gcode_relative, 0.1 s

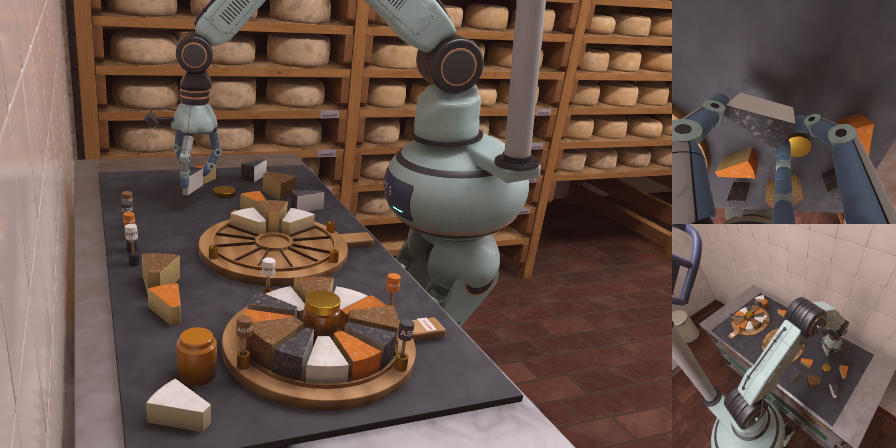R 521 -76 885, 0 -1 -100, -42 -91 1, 57, tips 0 -74 147, 17 8 146, -16 8 147. Base. Camera 723 1294 1359, -34 -86 -39, -94 33 8

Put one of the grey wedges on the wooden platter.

G91 G1 X-3.1 Y22.7 Z4.0 A-0.1 B-0.1 C8.9 S42.4
